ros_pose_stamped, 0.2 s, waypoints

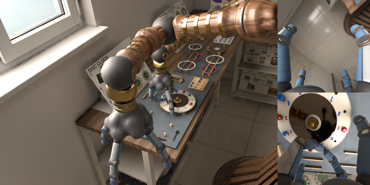R 607 14 45, 0 0 -100, 64 76 0, 6, tips 0 -13 163, 116 0 177, 0 13 163, -116 0 177. L 446 550 291, 0 0 -100, 0 -100 0, 195, tips 0 110 179, 110 0 179, 0 -110 179, -110 0 179. Camera 141 940 867, 45 -67 -59, -87 -48 -11
right_pose: {position: {x: 0.6068, y: 0.0139, z: 0.0447}, orientation: {x: 0.343, y: 0.939, z: -0.001, w: 0.002}}
right_gripper: {position: 0.0065}
right_thumb: {thumb_x: 0.0000, thumb_y: -0.0127, thumb_z: 0.1633}
right_index: {index_x: 0.1159, index_y: 0.0000, index_z: 0.1768}
right_middle: {middle_x: -0.0003, middle_y: 0.0134, middle_z: 0.1633}
right_ring: {ring_x: -0.1159, ring_y: 0.0000, ring_z: 0.1766}
left_pose: {position: {x: 0.4457, y: 0.5503, z: 0.2906}, orientation: {x: -1.000, y: 0.000, z: 0.001, w: 0.000}}
left_gripper: {position: 0.1954}
left_thumb: {thumb_x: 0.0000, thumb_y: 0.1097, thumb_z: 0.1788}
left_index: {index_x: 0.1098, index_y: 0.0000, index_z: 0.1788}
left_middle: {middle_x: 0.0000, middle_y: -0.1098, middle_z: 0.1788}
left_ring: {ring_x: -0.1098, ring_y: 0.0000, ring_z: 0.1788}

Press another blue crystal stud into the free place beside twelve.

right_pose: {position: {x: 0.6077, y: 0.0134, z: 0.0381}, orientation: {x: 0.340, y: 0.940, z: -0.002, w: 0.003}}
right_gripper: {position: 0.0000}
right_thumb: {thumb_x: 0.0000, thumb_y: -0.0074, thumb_z: 0.1592}
right_index: {index_x: 0.1165, index_y: 0.0000, index_z: 0.1760}
right_middle: {middle_x: -0.0003, middle_y: 0.0048, middle_z: 0.1576}
right_ring: {ring_x: -0.1156, ring_y: 0.0000, ring_z: 0.1767}
left_pose: {position: {x: 0.4459, y: 0.5510, z: 0.2902}, orientation: {x: -1.000, y: 0.000, z: 0.000, w: 0.000}}
